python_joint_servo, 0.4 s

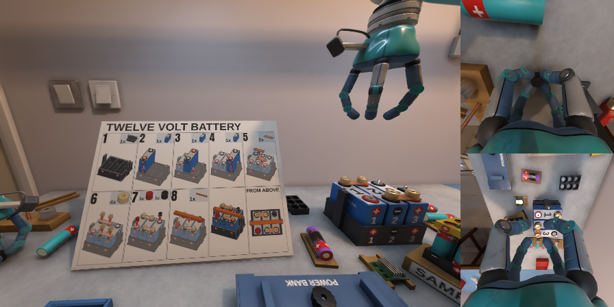R joints 57 89 -30 121 107 -106 113, 350 -377 284, 0 0 -100, 46 -89 1, 31, tips 0 -22 123, 22 0 123, 0 22 123, -23 0 123. L joints 69 51 -78 73 -94 73 -112, 546 312 17, 1 0 -100, -85 -53 -1, 17, tips 0 15 122, 15 0 121, 0 -15 121, -15 0 121. Torso joints 438. Base. Head -20 14. Camera 165 -32 281, 91 -33 -25, -34 -94 0
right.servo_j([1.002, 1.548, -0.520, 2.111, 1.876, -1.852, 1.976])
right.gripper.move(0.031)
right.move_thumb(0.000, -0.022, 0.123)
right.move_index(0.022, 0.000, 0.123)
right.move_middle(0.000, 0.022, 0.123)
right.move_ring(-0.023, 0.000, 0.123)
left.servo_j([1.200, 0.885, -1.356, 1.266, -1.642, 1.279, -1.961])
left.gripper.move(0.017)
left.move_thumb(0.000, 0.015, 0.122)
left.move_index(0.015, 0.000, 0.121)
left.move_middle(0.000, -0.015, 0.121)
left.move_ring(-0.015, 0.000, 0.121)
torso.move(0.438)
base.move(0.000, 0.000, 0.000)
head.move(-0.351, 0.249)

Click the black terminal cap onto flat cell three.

left.gripper.move(0.000)
left.move_thumb(0.000, -0.012, 0.102)
left.move_index(-0.022, 0.000, 0.089)
left.move_middle(0.000, 0.022, 0.090)
left.move_ring(0.022, 0.000, 0.089)
